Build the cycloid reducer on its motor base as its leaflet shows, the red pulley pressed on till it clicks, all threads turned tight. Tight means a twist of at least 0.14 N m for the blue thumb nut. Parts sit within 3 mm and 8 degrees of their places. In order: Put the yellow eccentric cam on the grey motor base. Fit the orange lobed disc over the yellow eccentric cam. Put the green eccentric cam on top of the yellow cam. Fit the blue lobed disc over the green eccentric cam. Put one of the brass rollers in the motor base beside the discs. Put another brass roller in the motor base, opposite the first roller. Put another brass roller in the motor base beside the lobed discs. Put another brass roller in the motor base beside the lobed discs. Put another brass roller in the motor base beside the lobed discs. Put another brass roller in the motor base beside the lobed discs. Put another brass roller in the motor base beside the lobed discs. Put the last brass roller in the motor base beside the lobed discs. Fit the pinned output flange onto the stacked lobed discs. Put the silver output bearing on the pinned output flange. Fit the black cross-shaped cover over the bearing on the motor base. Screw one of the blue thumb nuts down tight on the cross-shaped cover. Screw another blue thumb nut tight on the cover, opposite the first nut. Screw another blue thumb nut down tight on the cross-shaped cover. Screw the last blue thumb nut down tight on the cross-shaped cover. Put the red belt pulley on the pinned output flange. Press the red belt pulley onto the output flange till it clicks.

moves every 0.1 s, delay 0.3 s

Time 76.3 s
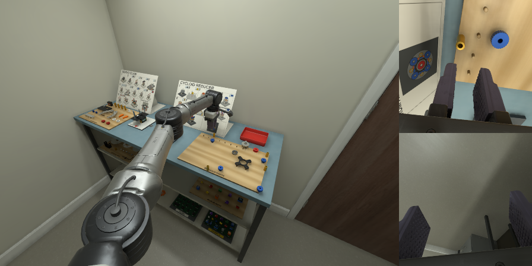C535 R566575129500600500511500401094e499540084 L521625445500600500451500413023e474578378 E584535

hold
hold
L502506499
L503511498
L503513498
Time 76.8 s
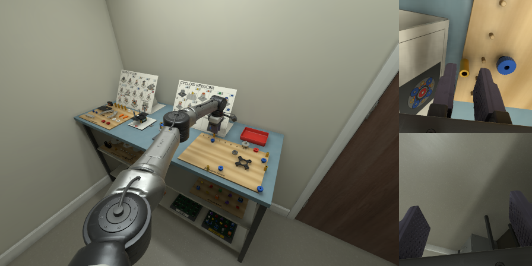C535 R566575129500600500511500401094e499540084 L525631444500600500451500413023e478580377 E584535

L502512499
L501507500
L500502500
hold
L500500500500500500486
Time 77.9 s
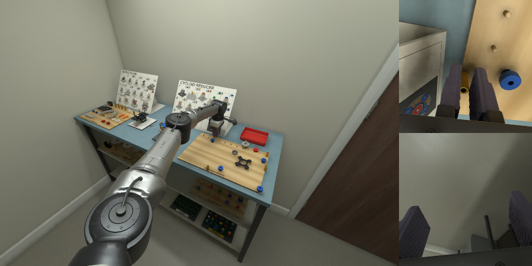C535 R566575129500600500511500401094e499540084 L526637444500600500451500413012e480582377 E584535

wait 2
L499488500500498500500
L496475500500496500500
L483466502500492500500
L467463504500488500500
L452468504500483500500
L444477504499480500500
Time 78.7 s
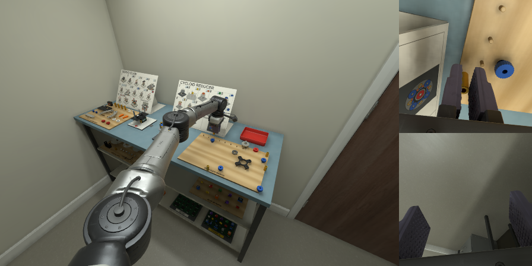C535 R566574129500600500511500401094e499540084 L525630444500600500455500411012e478580377 E584535

L441482505499478500500e455497498
Re500501500 L441484505500478500500e459501496
L441485505500478500500
L440486505500479500500
L442487505500482500500
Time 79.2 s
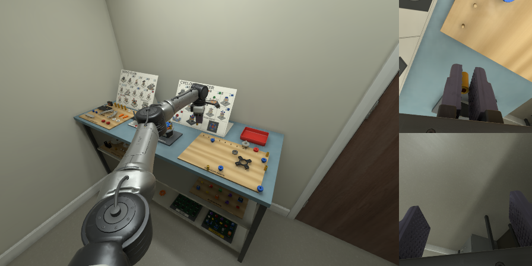C535 R566574129500600500511500401094e499540084 L494614446500600500493500400012e450576377 E584535

L447489505499485500500
L460497504500489501500
L476504502500494501500
L489504501
hold
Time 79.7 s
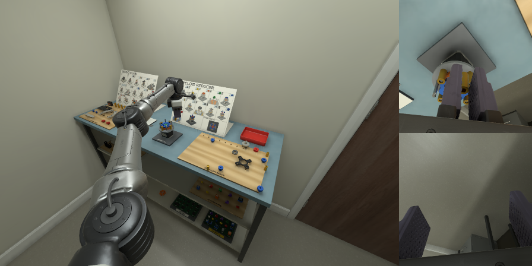C535 R566574129500600500511500401094e499540084 L466608449501600500524500403012e437575374 E584535

hold
L501500500
L501501500
L500504500
L500507500
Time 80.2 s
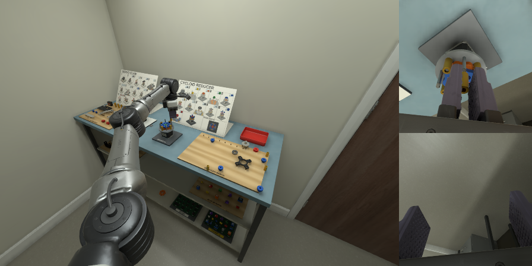C535 R566574129500600500511500401094e499540084 L462609449500600500527500404012e434575373 E584535

L500505500
hold
hold
L501505500
L500511500
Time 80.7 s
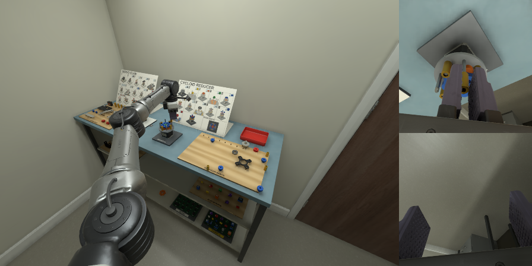C535 R566574129500600500511500401094e499540084 L462611449500600500527500404012e434575373 E584535

L500515500
L500515500
L501513500
L501511500500500500510
L501507500500500500505
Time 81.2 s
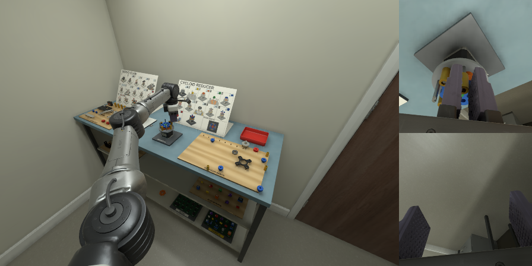C535 R566574129500600500511500401094e499540084 L462616449500600500527500404012e433576373 E584535

hold
hold
hold
hold
hold
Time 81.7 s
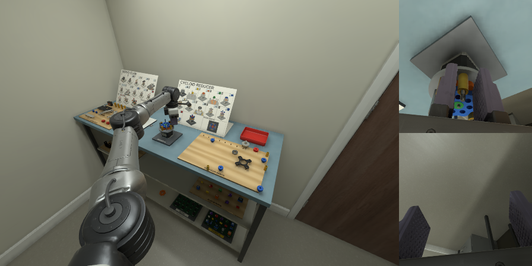C535 R566574129500600500511500401094e499540084 L462620449500600500527500404017e433577373 E584535

hold
L500490500
L501482499
L506483492500502500500e493501497
L512490481500506500500
L521497467500511500500
L529503456500516500506
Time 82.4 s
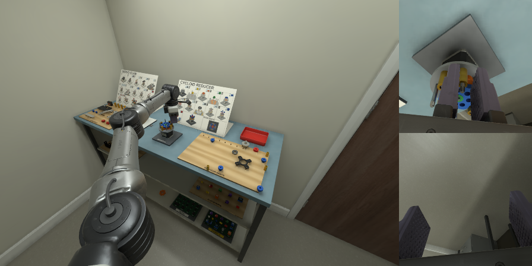C535 R566574129500600500511500401094e499540084 L462616449500600500527500404017e433576373 E584535

L533506451500520500500
L533507450499522499500e485507492
L533508450499524499500e489507494
L534508450499526500500e495504497
L534508450499527500500e500501500
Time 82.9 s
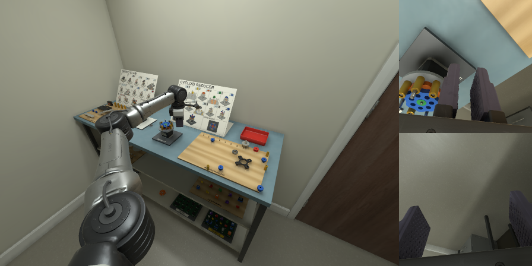C535 R566574129500600500511500401094e499539084 L475614430500600501503501400017e422577368 E584535

L534507450499526500500e504501502
L533508450499525500500e508503504
L534509450499524500500
L532515454499520499500
L527521460499516500500
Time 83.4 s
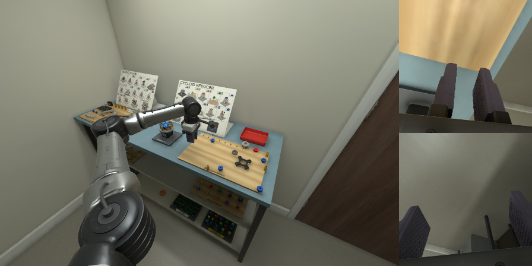C535 R566574129500600500511500401094e499540084 L493619403500600501457501410023e420580367 E584535

L517524474499512500500
L508522488499507500500
L502513496500503500500
hold
hold
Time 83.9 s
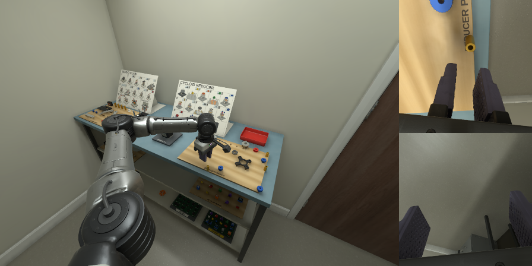C535 R566574129500600500511500401094e499540084 L508628381500600500429500430023e427579370 E584535

hold
L500506500
L500512500e501504500
L500514500
L501512501
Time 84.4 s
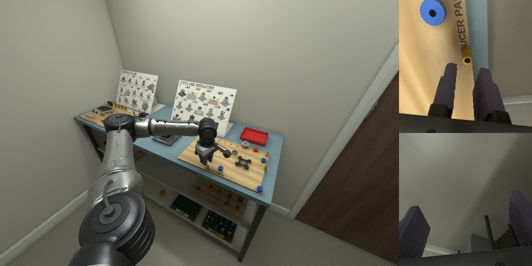C535 R566574129500600500511500401094e499540084 L508632380500600500427500432023e427579371 E584535

L500507501
hold
hold
L500500499500500499486
hold
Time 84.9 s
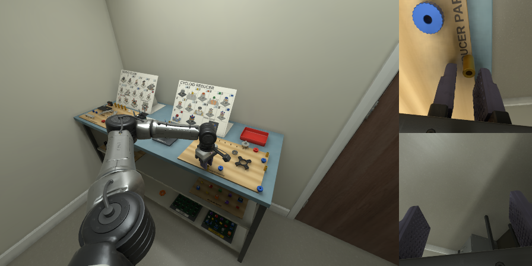C535 R566575129500600500511500401094e499540084 L508637380500600500427500432023e428580371 E584535

hold
hold
hold
hold
hold
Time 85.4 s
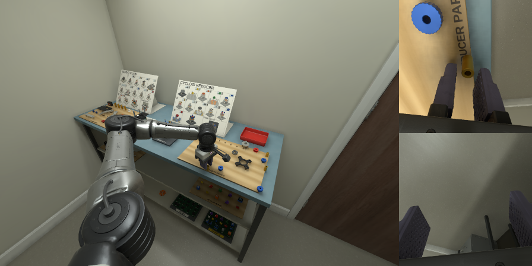C535 R566575129500600500511500401094e499540084 L508637380501600500427501432016e428580371 E584535

hold
L499487501500499501497
L497474504500497500497
L486466513500492500500
L473465524499488500500e479503490
L463473533499484500500e477504488
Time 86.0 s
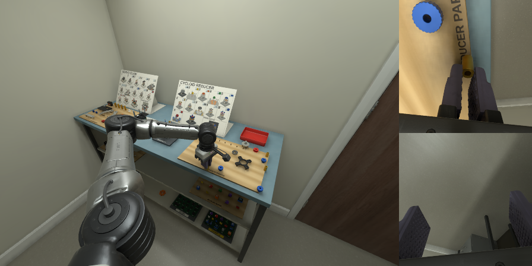C535 R566575129500600500511500401094e499540084 L508633380500600500428500431012e427580370 E584535

L457482539500481500500e477502487
L454487542500478501500e478501487
L453488542500477501500e481500488
L453488542501476500500e486498491
L453488543501476500500e491497494
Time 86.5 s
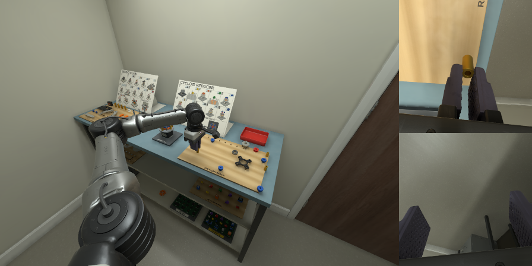C535 R566574129500600500511500401094e499540084 L493619394501600500446500416012e417580365 E584535

L454489542500476501500e495496497
Re499499501 L455489542500477500500e498492499
Re500498501 L454488543501478500500e501484501
L454488543501480501500
L456492540501483501500
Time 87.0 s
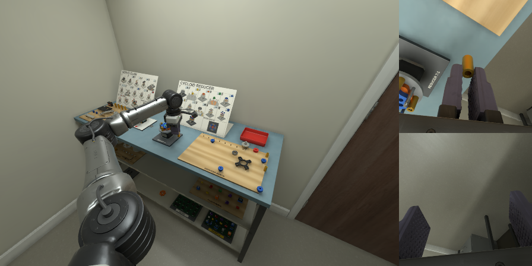C535 R566575129500600500511500401094e499540084 L467613417501600499488499401012e410580361 E584535

L461495536501486501500
L473502525501491501500
L485508515
L495508507500499500500
L499503502500499500500
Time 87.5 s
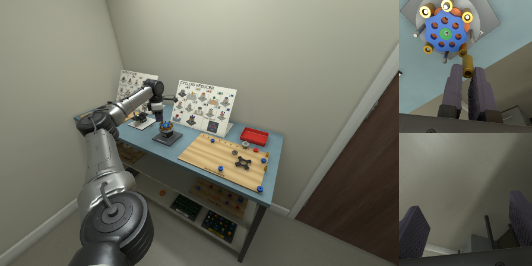C535 R566575129500600500511500401094e499539084 L443607439501600500523499403012e414573363 E584535

hold
hold
L500504500
L500507500
L500505500
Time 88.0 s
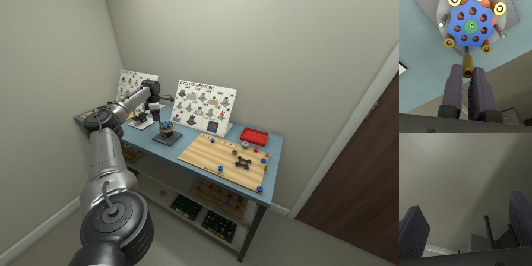C535 R566575129500600500511500401094e499539084 L439610443501600500527500404012e416574365 E584535

hold
hold
L500506500
L500512500
L500514500500500500504
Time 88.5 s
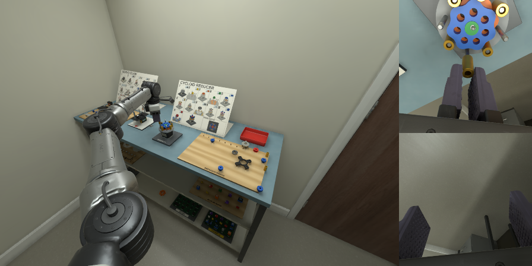C535 R566575129500600500511500401094e499539084 L439612443500600500527500404012e416574365 E584535

L500514500
L500513500
L500512500500500500510
L500507500500500500505
L500502500
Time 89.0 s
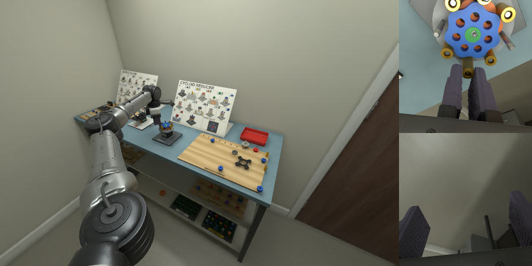C535 R566575129500600500511500401094e499539084 L439618443500600500527500404012e416577365 E584535

hold
hold
hold
hold
hold
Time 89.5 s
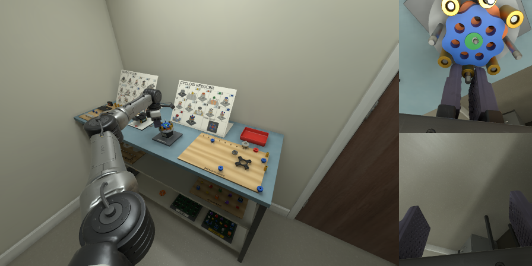C535 R566575129500600500511500401094e499539084 L439621443500600500527500404017e416578364 E584535

L500490500
L502481499
L511481495500502500500
L523488489500504500507
L538496482500506500500
L551500476500509500500
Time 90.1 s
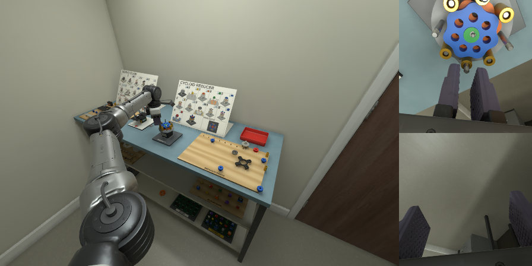C535 R566575129500600500511500401094e499539084 L441615442500600500526500403017e416575364 E584535

L556503474500511500500
L557504474500512500500
L558504473499513500500e514504508
L558504473499514499500e517505510
L557504473500515499500e521503511
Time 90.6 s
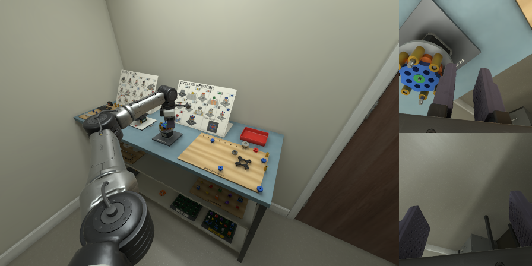C535 R566575129500600500511500401094e499539084 L464614431500600501512501401024e416575365 E584535

L557504473500515500500
L557504473499516500500
L557504473499516500500
L557504473500516500500
L557504473500517499500
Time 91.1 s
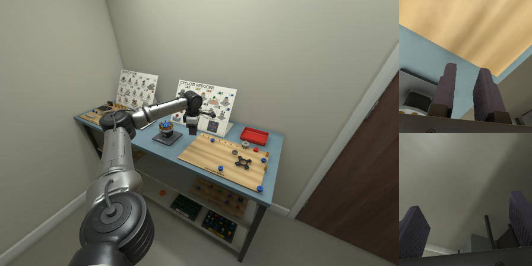C535 R566574129500600500511500401094e499539084 L495616416500600500484500401024e426576370 E584535

L557504474500517499500
L557503474500516500500
L557503473500516500500
L556504473500515500500
L556504473500514500500
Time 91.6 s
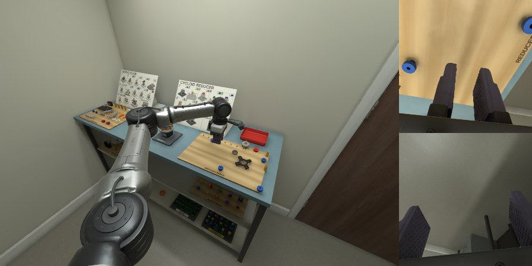C535 R566574129500600500511500401094e499539084 L527618402500600500454500411024e446576376 E584535

L557504473500514499500e552500498
Re500498500 L556504474500513499500e552498494
L555505474500512500500
L552510476500510500500
L546517478500508499500
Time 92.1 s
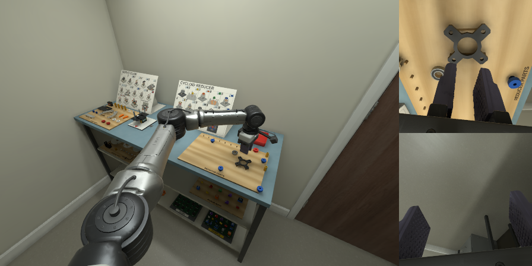C535 R566575129500600500511500401094e499539084 L558621387500600500432500427024e474577378 E584535

L530522486500506499500
L513522494500504500500
L503514499
hold
hold
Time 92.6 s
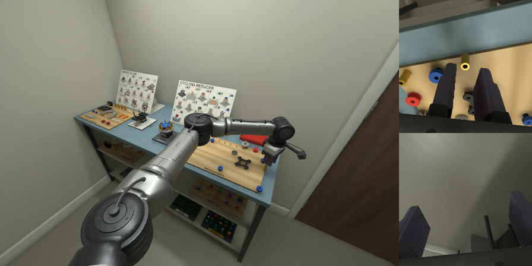C535 R566575129500600500511500401094e498539084 L581629376500600500421500439024e498579372 E584535

hold
L500506498
L500512497
L500514497
L500512498
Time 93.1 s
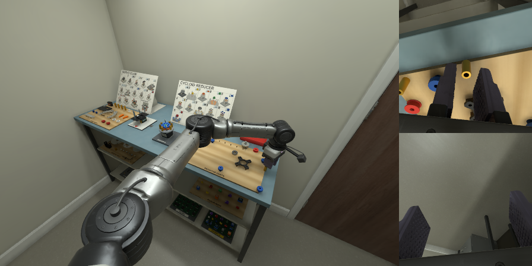C535 R566575129500600500511500401094e498539084 L581631376500600500420500440024e500581371 E584535

L500507500
hold
hold
L500500500500500500485
hold
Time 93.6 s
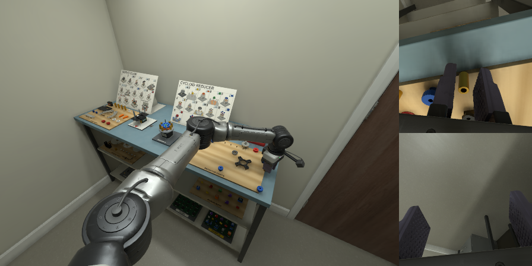C535 R566575129500600500511500401094e499539084 L581637375500600500420500440024e500583371 E584535

hold
hold
hold
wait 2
L500500500500500500496
hold
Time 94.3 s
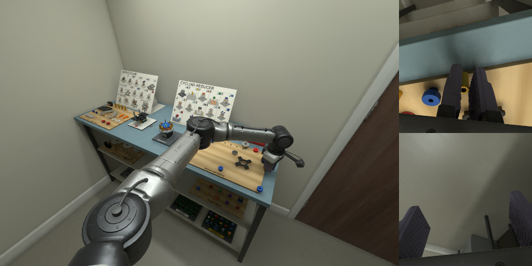C535 R566575129500600500511500401094e499539084 L581637375500600500420500440012e500583371 E584535

hold
L499488500500499500500e499493501
L496476502500496500500e493488503
L486468509500490500500
L473468517500485500500
L460476525500481500500
L452486529500477500500
L449491531500474500500
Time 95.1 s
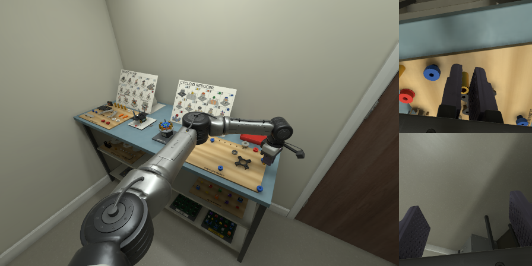C535 R566574129500600500511500401094e498539084 L577626377500600500427500431012e497578373 E584535

L449493531500472501500
L449493532499469501500
L449494532499468500500
L449494532500467500500
L449494531500466500500
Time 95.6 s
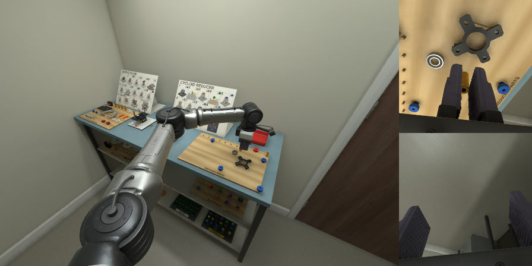C535 R566574129500600500511500401094e498539084 L548618395500600500473500404012e468576378 E584535

L449493532500465501500
L449493532500464501500e466501495
L449493532500464500500e468502495
L448494531500464500500e471501493
L449494531500464500500e474501494
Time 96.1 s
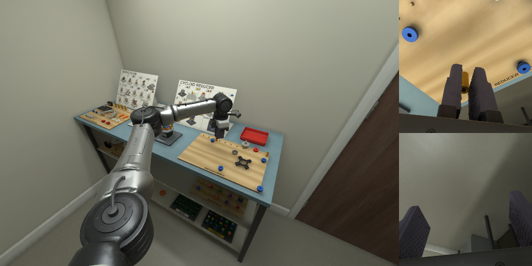C535 R566574129500600500511500401094e498539084 L523615411500600500531500405012e450576377 E584535

L449494532500465501500e479502494
L449493532500466501500
L449493532501467500500
L449494532501469500500
L449494532500470500500
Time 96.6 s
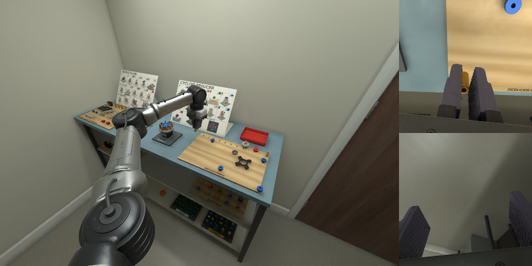C535 R566575129500600500511500401094e498539084 L491611430500600499588499452012e434577373 E584535

L449493532500472501500
L450493532501475501500
L453495530501479501500
L456497528501482500500
L468503521501487500500
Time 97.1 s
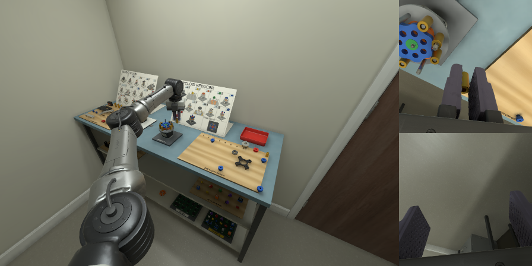C535 R566575129500600500511500401094e498539084 L463608447501600500600500505012e433575373 E584535

L480508513500492501500
L490507507
hold
hold
hold
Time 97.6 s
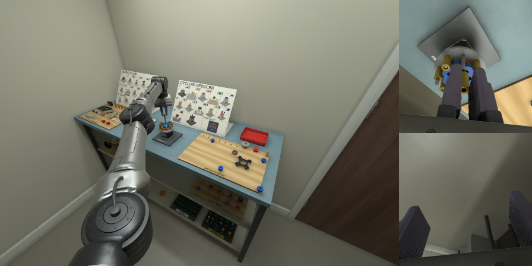C535 R566575129500600500511500401094e499539084 L447609457501600499596499528012e443573376 E584535

L501504500
L501508500500500500500
hold
hold
L500500501
